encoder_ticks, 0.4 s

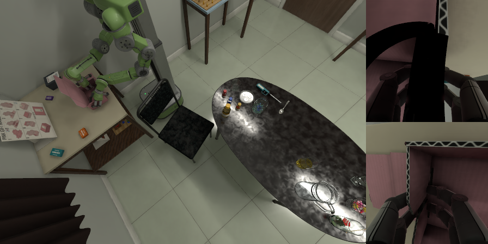R joints -17 -8 72 34 29 -125 -35, 518 -132 15, 3 -26 -97, -6 96 -26, 0, tips 19 -7 146, 18 5 144, -18 4 144, -18 -7 146. L joints -17 -37 59 79 4 -61 -54, 560 96 47, 77 -6 -64, 3 100 -5, 7, tips 19 12 143, 18 -11 143, -18 -12 143, -18 10 143. Torso joints 654. Base. Camera 209 1085 1092, -12 -34 -93, -79 60 -13
1857,1954,2867,2437,2377,626,1648,0,19,-7,146,18,5,144,-18,4,144,-18,-7,146,1856,1622,2723,2950,2096,1353,1434,7,19,12,143,18,-11,143,-18,-12,143,-18,10,143,654,0,0,2048

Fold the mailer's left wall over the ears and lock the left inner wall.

1859,1958,2856,2433,2375,633,1643,0,18,23,125,18,-30,120,-18,-32,118,-18,36,112,1842,1630,2720,2943,2062,1342,1444,0,19,4,140,18,-1,139,-18,7,135,-18,-7,136,654,0,0,2048
